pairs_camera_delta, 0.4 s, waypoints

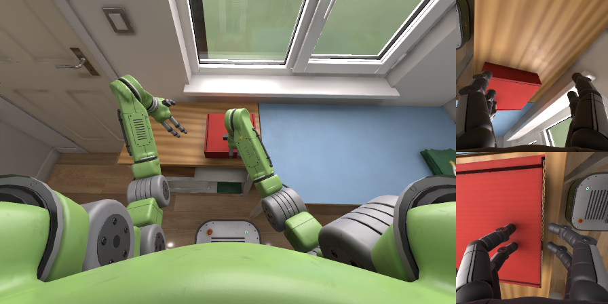R 33 -20 797, 0 34 94, -1 94 -34, 52, tips 19 -34 147, 18 34 146, -18 33 146, -18 -34 147. L -232 -146 732, 25 12 96, -41 -89 22, 126, tips 18 74 147, 18 -74 147, -18 -74 146, -18 74 147. Base. Head 0 62. Camera 778, 0 -47 -88

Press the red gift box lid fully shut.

R: position x=-1 y=-1 z=-1 rotation rx=-0.2 ry=+0.1 rz=-0.1 grip=+7 thumb thumb_x=+0 thumb_y=-5 thumb_z=+0 index index_x=+0 index_y=+5 index_z=+0 middle middle_x=+0 middle_y=+6 middle_z=+1 ring ring_x=+0 ring_y=-5 ring_z=+0 | L: position x=+0 y=+0 z=+0 rotation rx=-0.1 ry=-0.1 rz=-0.1 thumb thumb_x=+0 thumb_y=+0 thumb_z=+1 index index_x=+0 index_y=+0 index_z=+0 middle middle_x=+0 middle_y=+0 middle_z=+0 ring ring_x=+0 ring_y=+0 ring_z=-1 | base forward=+0 left=+0 turn_left=+0.0
